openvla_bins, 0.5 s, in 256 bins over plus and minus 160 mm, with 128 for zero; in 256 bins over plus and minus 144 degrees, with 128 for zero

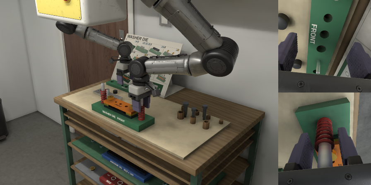R 9 58 1212, 1 92 39, -69 29 -66, 43. L -69 -70 1602, 1 92 39, 69 -29 66, 82. Base. Camera 635, -1 -92 -39

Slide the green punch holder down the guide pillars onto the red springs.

135 86 111 128 128 128 124 128 151 136 128 128 128 223 128 128 128
